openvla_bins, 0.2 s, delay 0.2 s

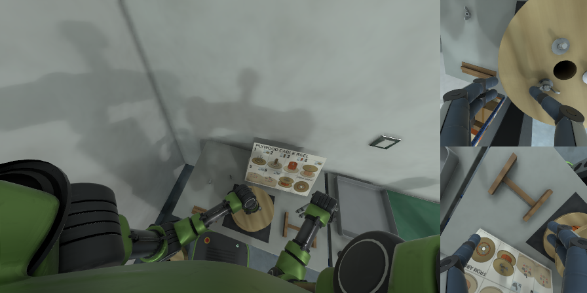R 465 322 802, 0 56 83, -90 35 -24, 112, tips 0 -65 145, 12 64 147, -12 64 147. L 109 340 836, -27 49 83, 94 33 11, 51, tips 0 34 146, 12 -33 146, -12 -34 146. Base. Camera 1033, 0 -56 -83

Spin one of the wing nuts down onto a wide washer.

128 128 128 128 128 128 227 128 128 128 128 128 128 128 128 128 136 125 130 128 128 128 100 128 128 128 128 128 128 128 128 128 128 128 128
